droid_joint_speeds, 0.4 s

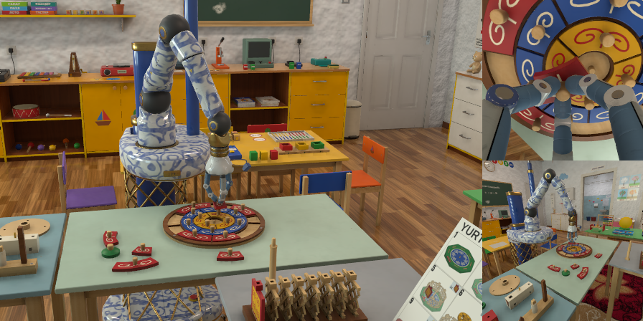R joints -11 35 19 123 -23 26 104, 375 176 827, -1 1 -100, 57 -82 -1, 8, tips 0 -11 146, 10 6 146, -11 7 146. Torso joints 533. Base. Camera 1974 -112 1480, -93 21 -31, 21 98 1

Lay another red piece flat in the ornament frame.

[0.67, 0.05, 0.03, -0.08, -0.23, 0.08, -1.02, 1.00, 0.000, 0.000, 0.000, 0.000, 0.000, 0.000, 0.000, 0.000, 0.000, 0.000, 0.000, 0.000, 0.000]
